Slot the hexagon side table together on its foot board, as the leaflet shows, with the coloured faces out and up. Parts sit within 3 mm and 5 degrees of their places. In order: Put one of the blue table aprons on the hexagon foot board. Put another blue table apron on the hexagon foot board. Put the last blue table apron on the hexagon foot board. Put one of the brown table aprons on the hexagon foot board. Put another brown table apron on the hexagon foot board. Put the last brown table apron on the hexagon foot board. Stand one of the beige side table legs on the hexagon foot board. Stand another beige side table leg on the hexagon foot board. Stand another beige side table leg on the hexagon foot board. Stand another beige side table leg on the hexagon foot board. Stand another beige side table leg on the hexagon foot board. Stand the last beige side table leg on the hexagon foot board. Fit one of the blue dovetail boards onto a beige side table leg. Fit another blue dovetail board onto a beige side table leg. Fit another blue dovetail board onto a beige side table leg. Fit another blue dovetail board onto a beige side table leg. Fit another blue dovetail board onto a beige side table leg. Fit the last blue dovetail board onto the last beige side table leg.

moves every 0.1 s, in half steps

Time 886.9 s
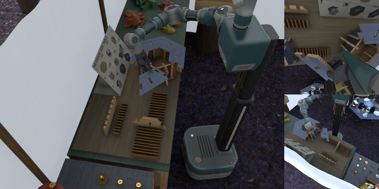C552 R501786523564542436487588546007t516535624i523558626m506557625r490542556l478542550e541735593

R520504565474568488500
R520504567473568493500
R522502567472570497500
R522504567473570499500t500517494m499494497r500501500
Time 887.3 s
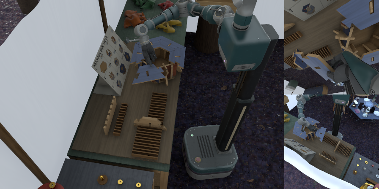C552 R503787535527525407511595529007t516535624i523558626m506557625r490542556l478542550e561734610

R524504568473568501500
R523506570474568505500
R524512574481570507500
R525524576489572505500
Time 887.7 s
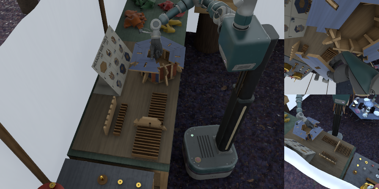C552 R506788550480509402517598505007t516535624i523558626m506557625r490543556l478542550e582723622

R522538567497562503500
R515550548500540500500
R507548525500518500500
R500534508
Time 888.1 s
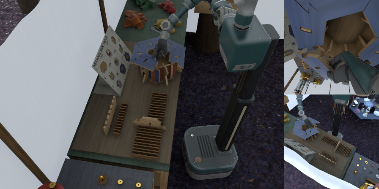C552 R508796561451507413517599498007t516535624i523558626m506557625r490543556l478542550e589716624

R499518498
R503506495
hold
hold
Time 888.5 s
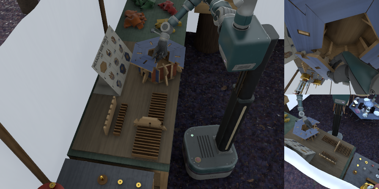C552 R508799561451507413517599498007t516535624i523558626m506557625r490543556l478542550e588718624

R501498498t499517494i499490496
hold
hold
R501496496
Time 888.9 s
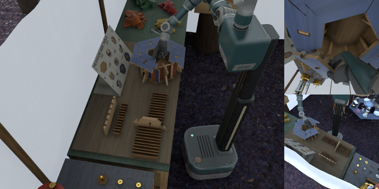C552 R508799561451507413517599498007t515535624i524557625m506557625r490543556l478542550e588718624

hold
hold
R499498498
hold
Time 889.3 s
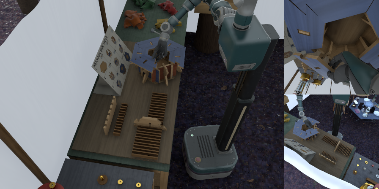C552 R507799561451507413517599498007t515535624i524557625m506557625r490543556l478542550e588718624

hold
R501502498500496500500
R502506499499492498500
R502508499499490496500
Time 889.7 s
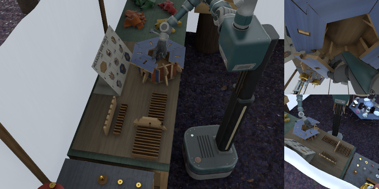C552 R507800561454507412518598499007t515535624i524557625m506557625r490543556l478542550e588719623

R502508499499490496500
R502512499
R502516499
R504520499500500500500
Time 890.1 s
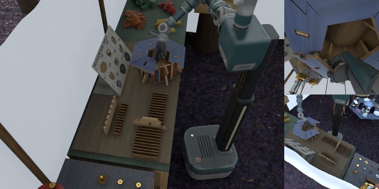C552 R507802561457507410520598499007t515535624i524557625m506557625r490543556l478542550e586722623

R503520497
R506514500
R510506506
R508502506
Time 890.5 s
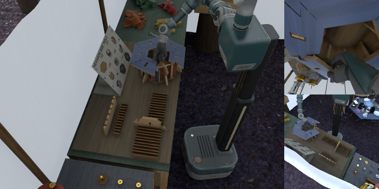C552 R509805562457507410520598499007t514535624i524557625m506558625r490543556l478542550e586723622

R505500505t502517494m500494498
R503498503
R503498503
R503498503
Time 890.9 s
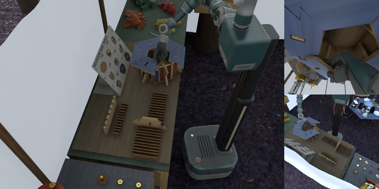C552 R509805563457507410520598499007t515535624i524557625m506558625r490543556l478542550e586723623

R503500503
R502506501497500505500
R501512498495500512500
R500520492496502522500
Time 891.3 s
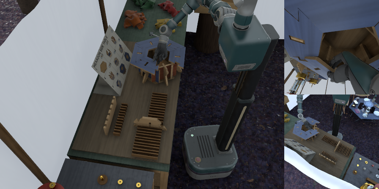C552 R509807564457503410515599496007t514535624i524557625m506558625r490543556l478542550e586724622

R497524490497504526500
R498522492498504523500
R499516498500502516500
R502512499501500512500
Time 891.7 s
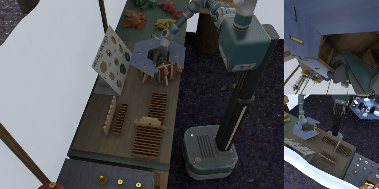C552 R508811563455496411500600495007t515535624i524557625m506558625r490543556l478542550e587729621

R502508499501500510500
R503506497500500506500
R501502498
hold
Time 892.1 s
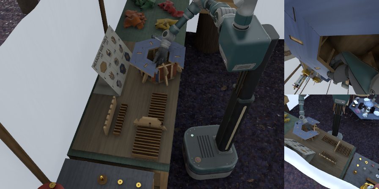C552 R508812563456494410497600495007t515535624i524557625m506557625r490543556l478542550e588731621

hold
Rt501509498i499495499m500497499e506508498
Rt500501500i500500501m500499500
R507498504503500497500t500499500i500501500m500501500
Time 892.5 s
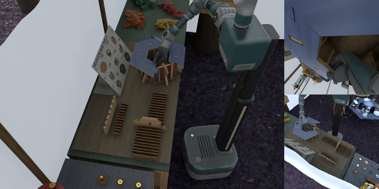C552 R508812563456494410497600495009t515533625i524557626m506557625r490543556l478542550e589732621

R513494509511500493500t500499499i500502499m500502500
R520490520519500487500t500499499i500503499m500503500e505460511
R526482526522500482500t500498500i500503500m500503500
R523462523517500485500t500495500i500507500m500507500r500500503l500499503
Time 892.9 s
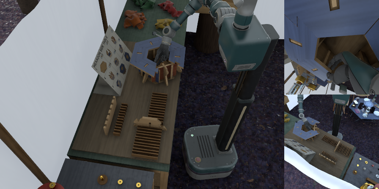C552 R512810568456510411507599507015t515531624i524561625m506561625r490543556l478542551e589724623

R510440508510496491500r500499504
R497422474508482492500r500497505l501498506
R486418446509464487500t500501500i499500500m500499500r500498505l500499503
R479440423512446484500t500501500m500499500r500500504
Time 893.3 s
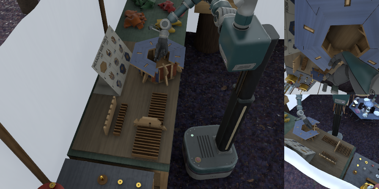C552 R512796562472518406512598515022t515528624i524565625m506565625r490540563l478540556e589715624

R475470414516434481500r500501503l500500502
R472490410519430485500r500500502
R470496413520428490500
R474496412520426497500r500499501l501500502
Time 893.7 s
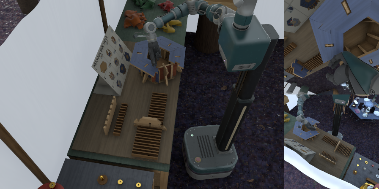C552 R508794545520531407509594533021t515529624i523565625m506565625r490540565l478540558e574736616

R479496413521426501500
R482496416520426505500
R484496417521426509500l500499501
R485496419520426513500
